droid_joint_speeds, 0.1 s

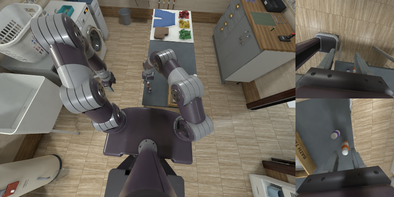R joints -30 55 28 65 0 33 31, 462 46 929, -1 -1 -100, 0 100 -1, 41. L joints 23 14 32 118 -1 16 -113, 325 303 1051, 0 0 -100, 100 -1 0, 60. Torso joints 862. Base. Camera -2 7 1712, 36 3 -93, 9 -100 0

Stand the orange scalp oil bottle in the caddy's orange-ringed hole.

[-0.01, 0.16, -0.01, -0.11, 0.00, -0.03, 0.01, 0.56, 0.00, 0.00, 0.00, 0.00, 0.00, 0.00, 0.00, 0.36, 0.000, 0.000, 0.000, 0.00]
